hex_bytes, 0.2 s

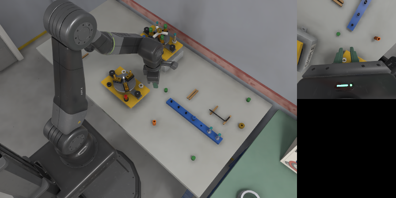R 21 946 620, 9 100 -1, -13 0 -99, 22. Base. Camera 1068, -1 87 49, 100 1 0

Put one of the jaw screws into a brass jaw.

A068CF90B819768786CC0800800800
